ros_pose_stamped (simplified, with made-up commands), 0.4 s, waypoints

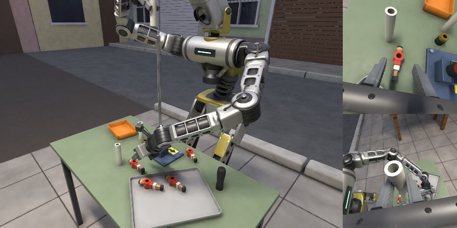R 372 -49 1268, 0 82 -57, 100 0 0, 23. L 498 -5 711, 0 -71 -71, -100 0 1, 51. Base. Camera 913 600 1224, -64 -65 -41, -71 70 1
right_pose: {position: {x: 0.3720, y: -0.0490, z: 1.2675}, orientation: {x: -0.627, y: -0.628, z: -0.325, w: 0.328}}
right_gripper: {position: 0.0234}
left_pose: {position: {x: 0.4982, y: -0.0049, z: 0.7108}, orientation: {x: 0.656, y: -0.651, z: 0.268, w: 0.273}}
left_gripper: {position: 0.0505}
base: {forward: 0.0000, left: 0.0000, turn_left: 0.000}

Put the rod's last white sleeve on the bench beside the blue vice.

right_pose: {position: {x: 0.4325, y: -0.0929, z: 1.2351}, orientation: {x: -0.627, y: -0.627, z: -0.326, w: 0.328}}
right_gripper: {position: 0.0175}
left_pose: {position: {x: 0.4979, y: -0.0054, z: 0.7020}, orientation: {x: 0.658, y: -0.651, z: 0.269, w: 0.268}}
base: {forward: 0.0000, left: 0.0001, turn_left: 0.000}
